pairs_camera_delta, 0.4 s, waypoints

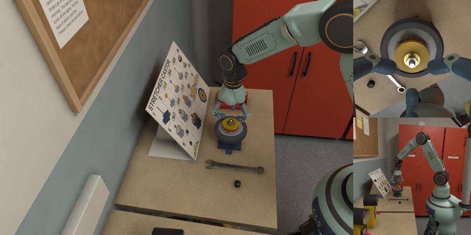R 198 -7 1017, 10 69 72, 97 -23 8, 44, tips 0 -30 132, 26 15 132, -26 15 133. Base. Camera 886, -11 -69 -71

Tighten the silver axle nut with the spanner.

position x=+6 y=+4 z=-10 rotation rx=-0.8 ry=-4.8 rz=-5.0 grip=+2 thumb thumb_x=+0 thumb_y=-1 thumb_z=+0 index index_x=+1 index_y=+1 index_z=+0 middle middle_x=+0 middle_y=+0 middle_z=+0 | base forward=+1 left=+0 turn_left=+0.0
